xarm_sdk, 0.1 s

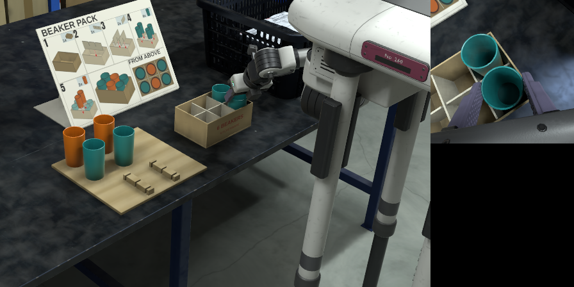R 650 -147 879, 61 -21 -77, -33 -94 0, 55. Camera -577 1232 1842, 59 -62 -52, -70 -71 6
arm.set_servo_cartesian([649.8, -146.7, 879.2, -179.7, -40.0, -19.6])
arm.set_gripper_position(423)

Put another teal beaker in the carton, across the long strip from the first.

arm.set_servo_cartesian([649.9, -146.7, 879.4, -179.6, -40.0, -19.6])
arm.set_gripper_position(539)
